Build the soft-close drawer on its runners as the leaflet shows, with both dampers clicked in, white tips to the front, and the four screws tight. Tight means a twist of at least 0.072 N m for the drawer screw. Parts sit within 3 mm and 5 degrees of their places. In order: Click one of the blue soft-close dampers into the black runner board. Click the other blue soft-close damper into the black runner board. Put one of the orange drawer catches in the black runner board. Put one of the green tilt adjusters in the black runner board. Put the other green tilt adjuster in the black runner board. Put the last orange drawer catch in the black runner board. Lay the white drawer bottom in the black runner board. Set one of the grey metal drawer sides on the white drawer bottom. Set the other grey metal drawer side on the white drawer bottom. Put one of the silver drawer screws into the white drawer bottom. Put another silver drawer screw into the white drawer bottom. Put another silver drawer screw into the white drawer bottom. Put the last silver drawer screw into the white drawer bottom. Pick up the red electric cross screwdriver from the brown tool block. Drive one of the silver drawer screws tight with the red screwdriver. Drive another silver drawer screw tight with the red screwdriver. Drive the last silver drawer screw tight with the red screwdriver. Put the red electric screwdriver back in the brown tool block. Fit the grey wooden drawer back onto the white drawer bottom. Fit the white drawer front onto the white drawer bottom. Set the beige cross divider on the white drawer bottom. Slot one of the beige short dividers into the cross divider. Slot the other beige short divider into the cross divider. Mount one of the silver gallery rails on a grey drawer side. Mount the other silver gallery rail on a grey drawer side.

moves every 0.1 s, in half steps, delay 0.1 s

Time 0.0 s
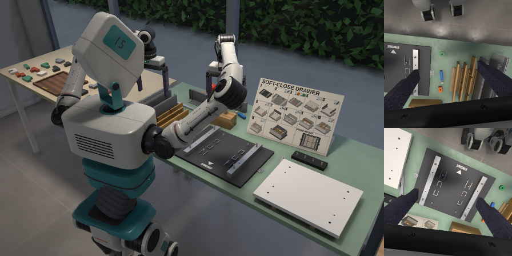C534 R524679557500600500409500542128e521626483 L444681592500600500409500542128e372632602

hold
R500494500 L500494500
R500480500e500482500 L500480500e500482500
R500464500e500464500 L500464500e500464500
R500456500e500456500 L500456500e500456500
R500458500e500458500 L500458500e500458500
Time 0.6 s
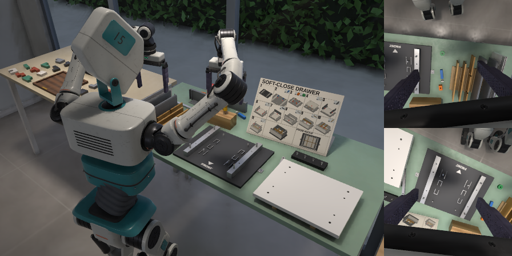C534 R524673557500600500409500542128e521622483 L444675592500600500409500542128e372628602

R500466500e501460498 L500466500e499460502
R500482500e501476498 L500482500e499476502
L500496500
hold
hold
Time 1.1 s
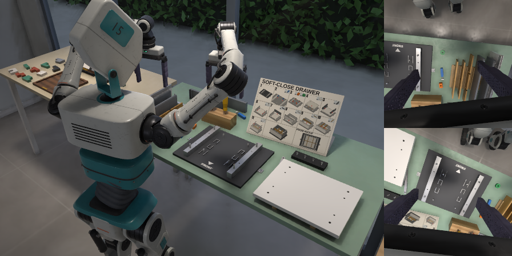C534 R524667557500600500409500542128e521614483 L444669592500600500409500542128e372620602

hold
R499516495500506500500
R500538488500514500500
R502564478500524500500
R499584469500532500500
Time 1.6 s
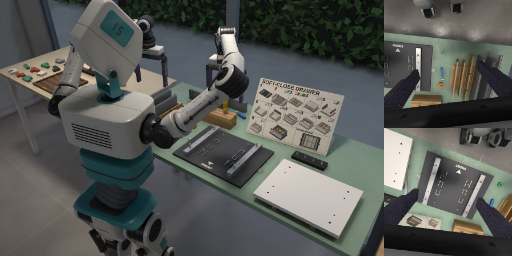C534 R524673555500600500413500548128e522615482 L444669592500600500409500542128e372620602

R499596467500536500500
R499600467500536500500
R499598469500536500500
R499588474500532500500
R498566480500522500500
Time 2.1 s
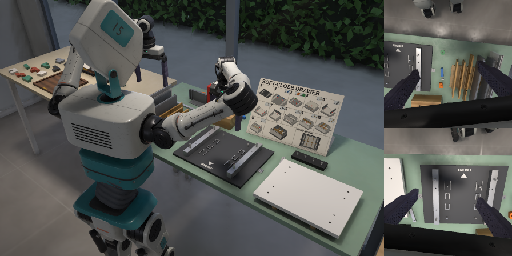C534 R524699546500600500434500575128e528625472 L444669592500600500409500542128e372620602

R498544487500512500500
R500522496e502504497
R501506498500502500500e498498499
Re498498499
hold
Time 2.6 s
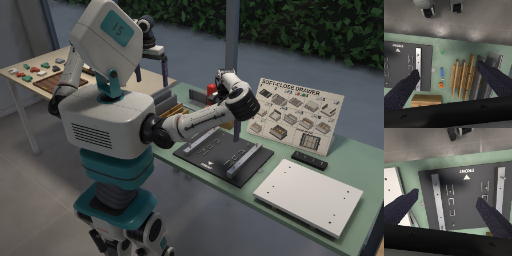C534 R523708544500600500441500580128e530629470 L444669592500600500409500542128e372620602

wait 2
R501500498502502501500
R505500496502506501500
R509500493502508501500
R511498493503510502500
R511498490504514505500
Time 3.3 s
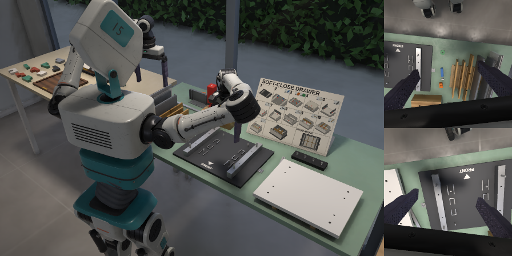C534 R524708543499600501444499583128e530630468 L444669592500600500409500542128e372620602

R512500488504516505500
R512504488504518505500
R512506488505518508500
R509506489505518508500e505536475
R505508491504520509500e509544477
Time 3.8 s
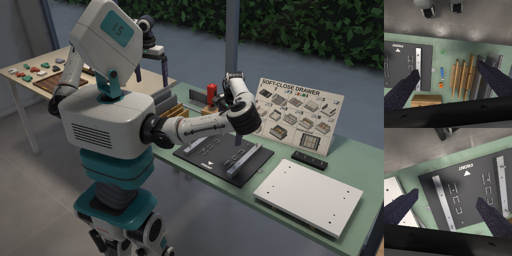C534 R528708540495600506457492590128e530636461 L444669592500600500409500542128e372620602

R503510495505520512500e509546480
R501512498505518512500e510550483
R497514501505516512500e510550487
R491516504502516513500e512550495
R487516511502514513500e514550504
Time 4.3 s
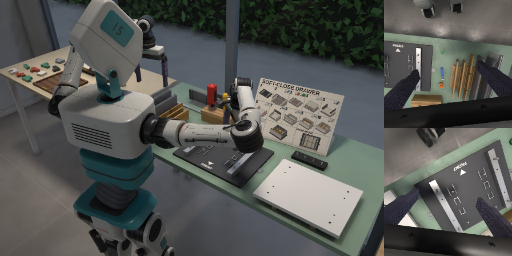C534 R528711539485598513475483595128e533650455 L444669592500600500409500542128e372620602

R484516516502512513500e516552509
R482512519500508512500e519554516
R479510525499506509500e520546526
R478510526498504508500e520536533
R477508528496504507500e518532536
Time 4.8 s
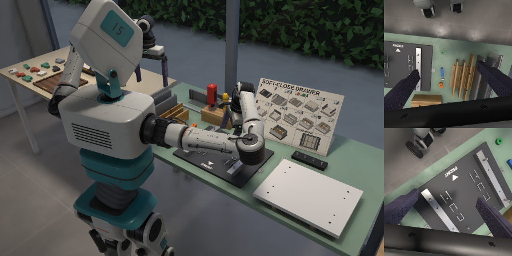C534 R523715544476596516487480597128e537663459 L444669592500600500409500542128e372620602

R478504529497502505500e518528541
R478502529496500502500e516518544 Le500500500
R479498527495500497500e516510547
R480494530494498494500e516500551 Le500500500
R485494526492498493500e514494550
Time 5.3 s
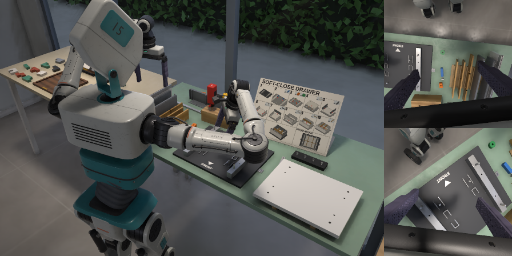C534 R517715551473596513489484598128e542669470 L444669592500600500409500542128e372620602

R490492522493500491500e510488543 Le500498500
R493490519494500490500e507482539 Le501500498
R497488517494500487500e504478540
R499486513494502487500e503476534
R503486511494502487500e502474529
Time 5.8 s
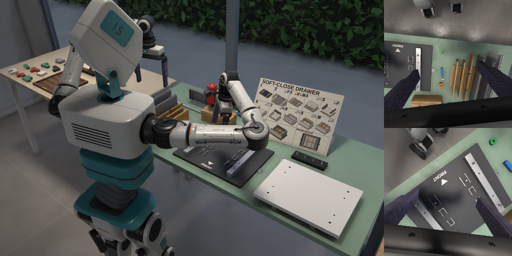C534 R515713557482598506487492599128e544666483 L444669592500600500409500542128e372620602

R506488510495502488500e500474523
R507488509495502488500e499476521
R508488507495502488500e498478522
R507488504497502489500e498480515
R505490503499502490500e498480508
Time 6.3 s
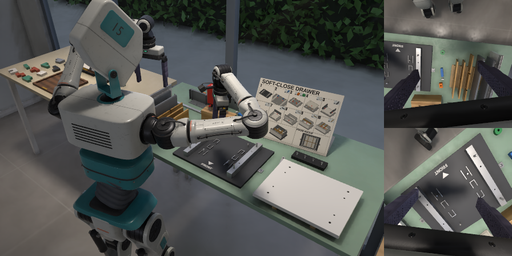C534 R516710560494600501489498599128e544659490 L444669592500600500409500542128e372620602

R506492501500502493500
R503494502498502496500
R502498501
hold
hold
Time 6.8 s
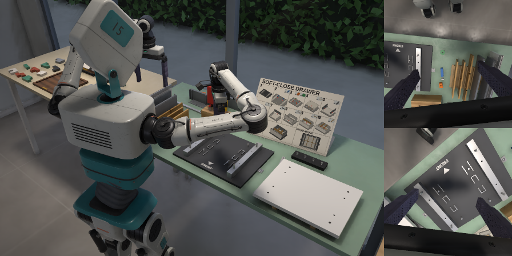C534 R517708561500600499491501600128e544656492 L444669592500600500409500542128e372620602

R490508513501494498460 L484506504500494500500
R478518529501486498460 L466514510500488500500
R467530548500478500460 L442522519500482500500
R456538562500472500500 L425530525500476500500
R448544572502468501460e486496582 L414534528500470500500
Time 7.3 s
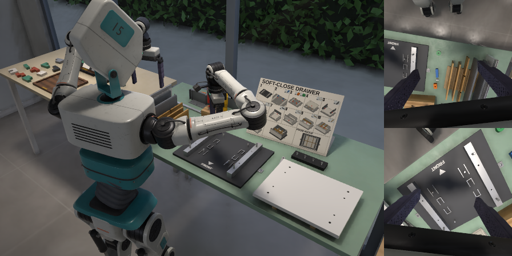C534 R513712566500600500481500598109e543655499 L437672594500600500406500534128e364621604

R446546575502466501460e481496584 L408534530500468500500
R445548577503466499469 L408534530499468502500
R447548578503466499500 L408536530499470502500e409528497
R447548578502464501500 L408538530499470502500e407530492
R445546577502464501500 L408536530499468502500
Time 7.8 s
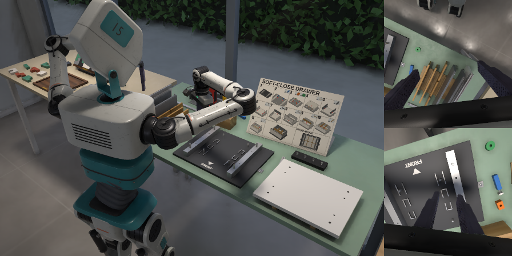C534 R499724587500600499451501587038e537656523 L412682603500600500400500505128e338628606

R445546577503466499500 L408534530499468502500
R447548578503466499500 L408536530500470500500
R447550578502464501500 L407536531502470501500
R448550576503466499500 L407536531501468503500
R452552569503468499500 L408538530499468502500
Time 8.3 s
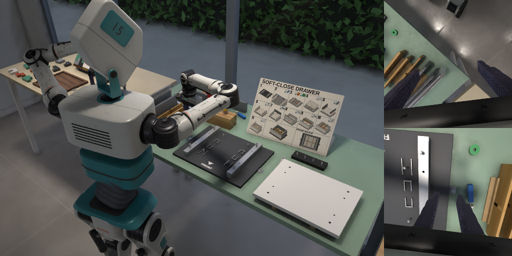C534 R484738608500600499425500566038e524662545 L387692611501600500403501475128e313641601

R460552560503472499500 L411538529499470502500
R474544540503482499500 L418542526501472503500
R487534522502492501500 L428544523501476503500
R497518510 L452538514502484501500
L474530508500492500500
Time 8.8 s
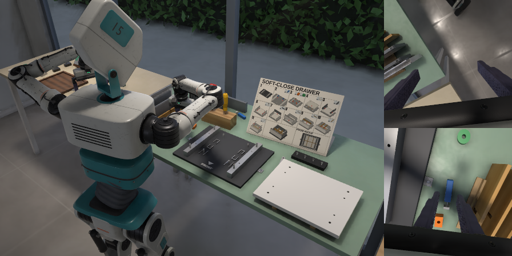C534 R474750621500600500413500549038e511670557 L363703618500600500414500450128e297657590

L491516504
hold
hold
hold
hold
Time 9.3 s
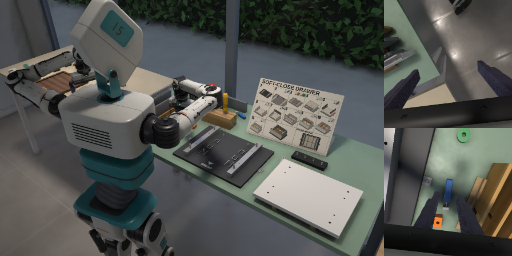C534 R474751622500600500413500549038e511671557 L360707619500600500416500447128e295660588

R500516500500498500500
R500532500
R500538500500498500500
R499534497
R498520499
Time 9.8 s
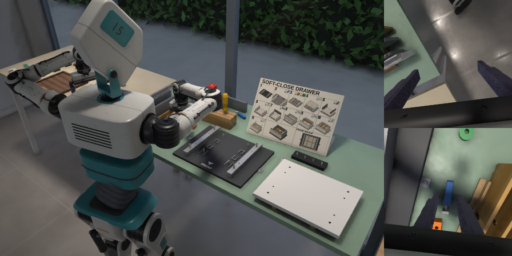C534 R474757622500600500412500548038e510674557 L360707619500600500415500447128e295660588

R500506500
hold
R501500498500500500462
R500500500
hold
hold
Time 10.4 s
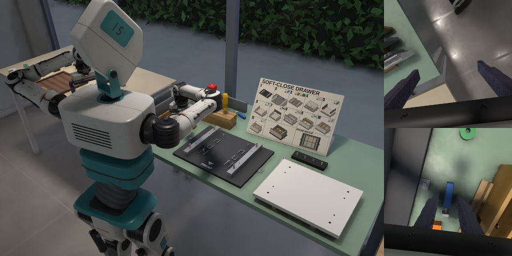C534 R474759621500600500412500548038e510675557 L360707619500600500415500447128e295660588

hold
hold
hold
hold
R500480500
R501458498
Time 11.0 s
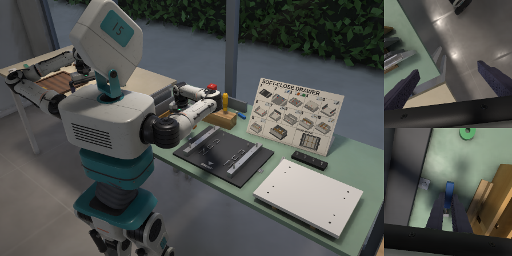C534 R474759621500600500412500547015e510675557 L360707619500600500415500447128e295660588

R505434496500506500500
R509418493500512500500
R517424487500526500500
R528444477498540499500
R539472470497552501500
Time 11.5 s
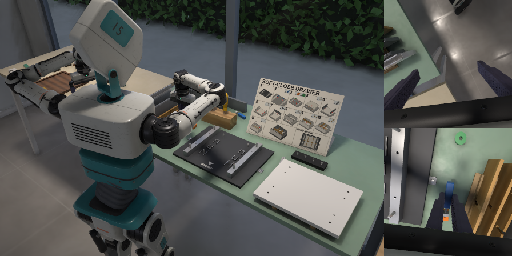C534 R477740619501600501420500560015e514666555 L360707619500600500415500447128e295660588

R547494467499562502500e540488463
R549506464500568500500e538488462
R549508464500570500500 Le501492498
R550508462499570502500 L500500500
R553506462499570502500 L500500500502498501500
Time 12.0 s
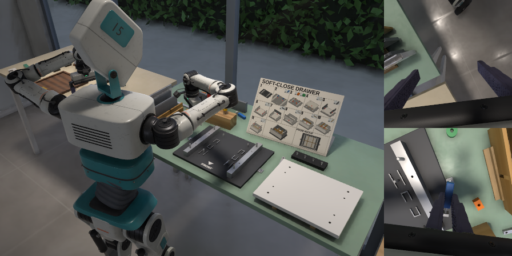C534 R490739610500600501470499595015e524662545 L360707619501600500416500447128e295660587

R553508462500570500500
R552506463500570500500 L500500500500500500500
R549506464498570499500
R550506462498570499500
R550508462500570500500
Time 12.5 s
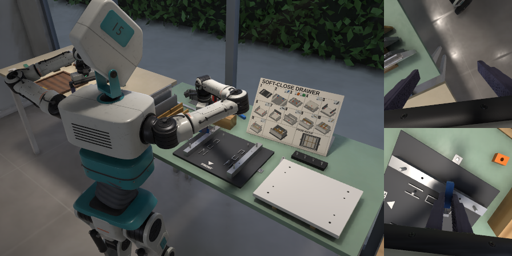C534 R504741599500600500536500593015e534662533 L360708619500600500416500446128e295659587

R552508463500570500500
R551506461500570500500
R550506462500570500500
R550506462500570500500
R552508463497570501500
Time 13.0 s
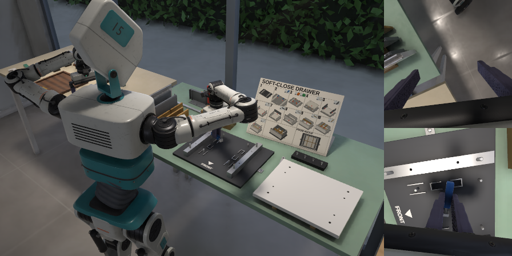C534 R518743589500600501586499551015e540664519 L360708619500600500416500446128e295659587

R552508463500570500500e512498456
R550506462500572500500
R550504462500570500500
R550506462500570500500
R548508466500566500500
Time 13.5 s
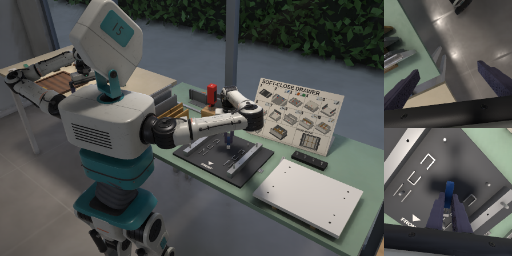C534 R532745578500600500599500485015e544664506 L360708619500600500416500446128e295659587

R544508468498560499500
R537512473498550499500
R527518479500540500500
R518524485500526500500
R511526493500514500500
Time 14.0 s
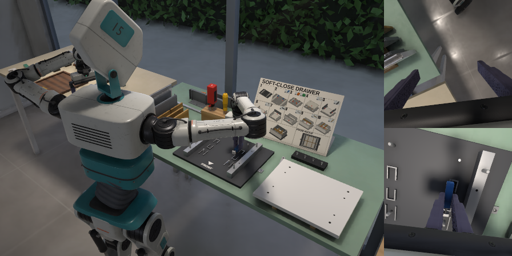C534 R542749571500600500580500441015e545666498 L360708619500600500416500446128e295659587

R506516497
R503504499501502498500
R500500500
hold
hold
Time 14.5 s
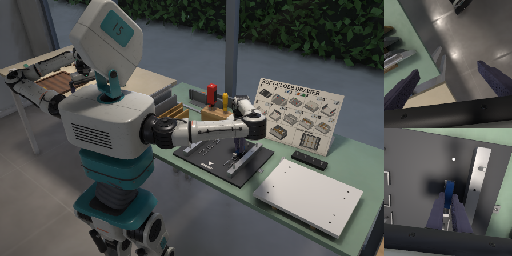C534 R543751570501600500578500437015e545667497 L360708619500600500416500446128e295659587

R497504498499500502500
R496508495
R496510495499498502500
R498510496
R500510500
R500512500e499498506
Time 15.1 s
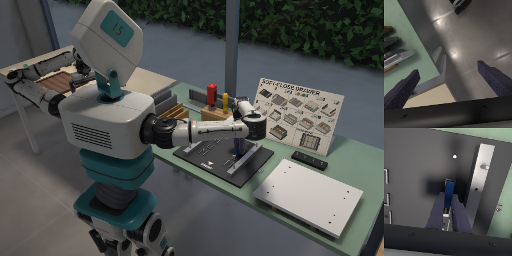C534 R543753569499600500578500438015e545668497 L360708619500600500416500446128e295659587

R500512500e500496504
R500510500
R500508500
R500508500
hold
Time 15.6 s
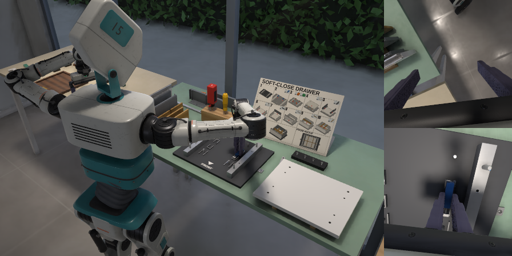C534 R543755570500600500578500438015e545668498 L360708619500600500416500446128e295659587

hold
R500506500500500500514
R500506500500500500510
hold
hold
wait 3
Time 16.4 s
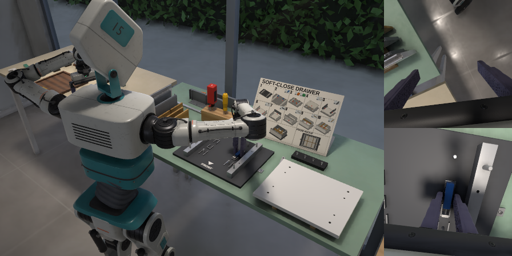C534 R543756570500600500578500438025e545668498 L360708619500600500416500446128e294659587

R498482499
R497462498
R492438490500494500500
R486422480500488500500
R477416468500482500500
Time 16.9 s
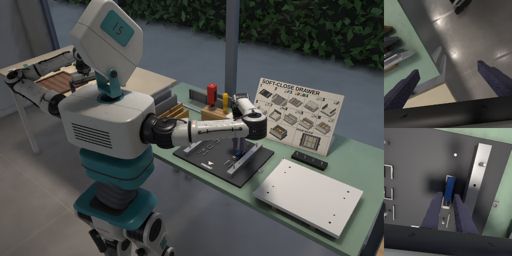C534 R541746568500600500580500440025e545666495 L360708619500600500416500446128e295659587

R469416458499478502500
R466416455499474502500
R464418451500472500500
R462420450498472499500
R462422450497472501500
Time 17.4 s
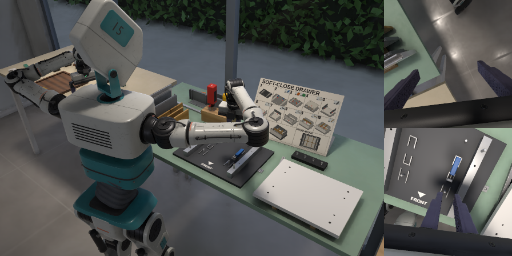C534 R533723556501600501592500460025e544663483 L360708619500600500416500446128e295659587

R464426451497474501500
R466438455499476502500
R474464466499480502500
R481488477497486501500
R490500489
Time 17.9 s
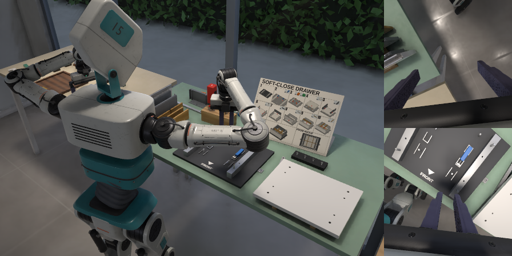C534 R524708545501600501598499481025e542662475 L360707619500600500416500446128e295659587

hold
hold
B503500495
B512500482
R502502501 B523499465
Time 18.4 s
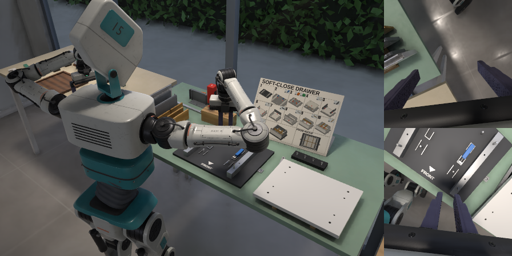C534 R524708543501600500598499481025e542662474 L361707620500600500415501447128e295659588

L504502505 B533498450
R504502500 L505500503 B539498442
B539498441
L500500500 B533499448
B524499462
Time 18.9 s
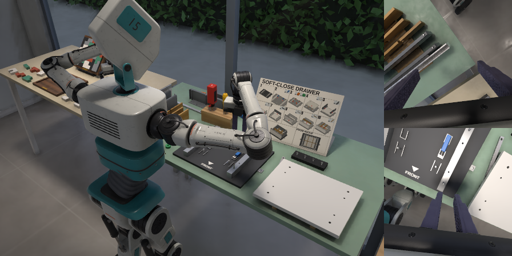C534 R539708536500600500593500462025e543662465 L395708644500600500406500465128e321659623

B513500480
B503500492
R497498501 L495500497 B499500491
B499500480
L502500501 B499500468
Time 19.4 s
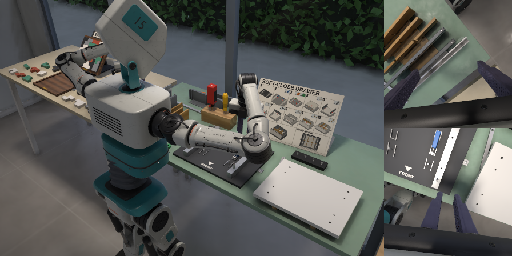C534 R542707531501600500589499455025e542662460 L406708649500600500404500472128e334659636

R501502498 L503500502 B500500457
B501500449
B501500441
L503500499 B500500435
R501500498 B500500429
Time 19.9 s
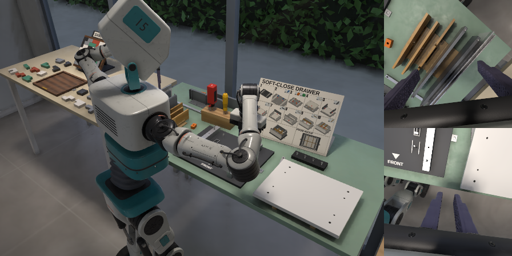C534 R541708507501600500579500439025e528662440 L430708649500600500400500490128e354659649

B500500425
B500500423
B500500423
L500500500 B500500423
B500500425
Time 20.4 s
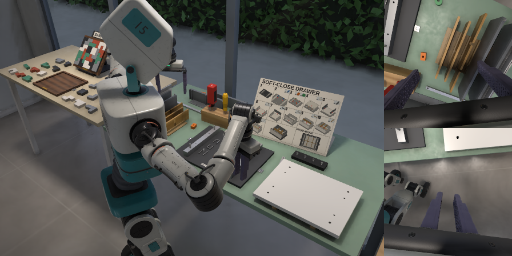C534 R530708473501600500559500419025e499663413 L465708641500600500402500519128e391659663

B500500429
B500500434
B500500440
B500500448
L499500502 B500500457
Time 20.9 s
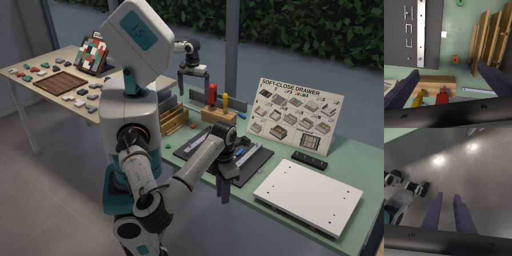C534 R513708447501600500536500407025e466663396 L492708626500600500410500544128e428659666

B500500466
R501500503 B500500476
B500500487
R502500501 L499500502
hold
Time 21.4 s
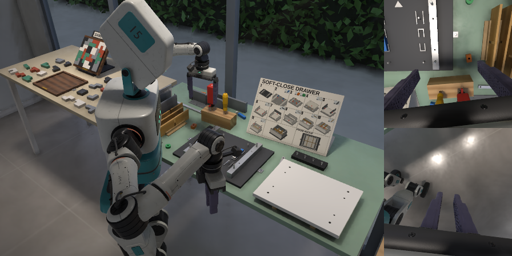C534 R504708439501600500527500404025e450662392 L501708619500600500415500552128e444659664

hold
hold
hold
L505498503500508500460
L511496509500516500460
L519494516500526500460
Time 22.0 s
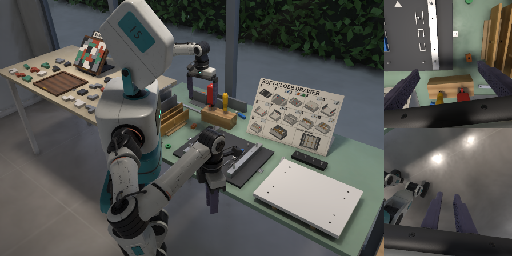C534 R505708439500600500527500404025e451662392 L501707619500600500416500554128e444659664

L527490521500536500500
L537488529500550500460
L543484533500560500460
L548482537501566498460
L551482539501570498460
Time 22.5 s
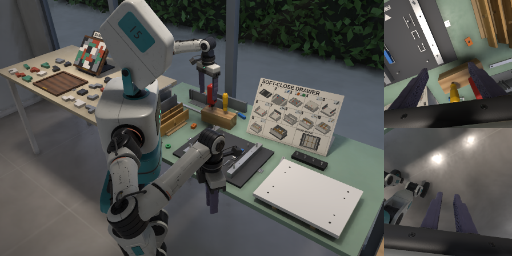C534 R505708439500600500527500404025e451662392 L510704626500600499444501583088e447657663

L556484542501570498460e528478488
L559490546503570499480
L567496551501572498500
L574504555501572498500
L580512561501572498500
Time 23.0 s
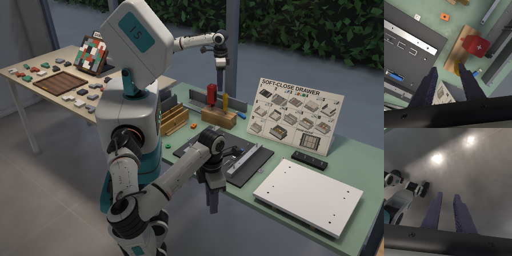C534 R505708439500600500527500404025e451663392 L525701638499600499507501600038e456652660

L582516565502572497500
L582516565502570497500e565488464
L580520561504566498500
L571538553504558498500
L558562543502548497500
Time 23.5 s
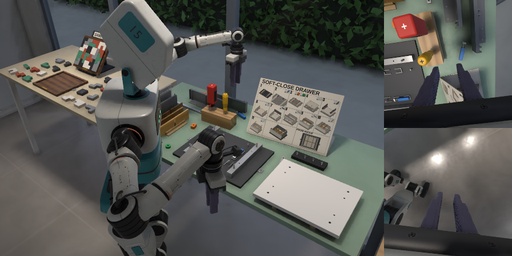C534 R505708439501600500527499404025e451662392 L547705655499600499567501574038e474650650

L540584531502532497500
L524600519503518499500
L513608510
L507608504501502498500e501540503
L502602501e500538504
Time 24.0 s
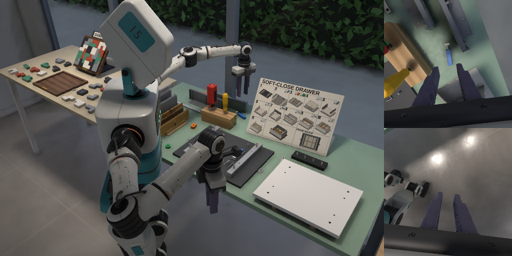C534 R505708439500600500527500404025e451662392 L557728662499600500585501553038e485661644

L502592501e503540499
L502572501e504530498
L502548501
L500522500
hold
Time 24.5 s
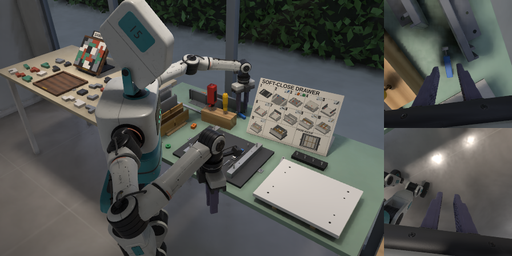C534 R505708439500600500527500404025e451662392 L557750663499600500585501553038e486670643

L500500500
hold
L500502500
L500516500
L500530500
L502534501501500498500
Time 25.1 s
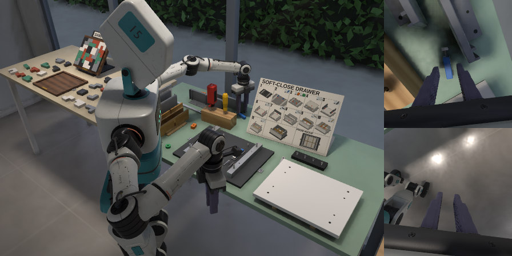C534 R505708439500600500527500404025e451662392 L557753663500600500585500553038e486671643

L502532501
L500518500
hold
hold
L500500500500500500462
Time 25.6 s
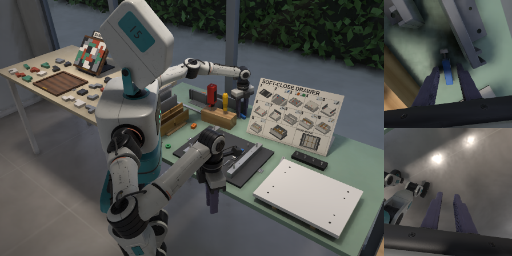C534 R505708439500600500527500404025e451662392 L557759663500600500585499553038e487674642

L500500500
hold
hold
hold
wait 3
L500482500
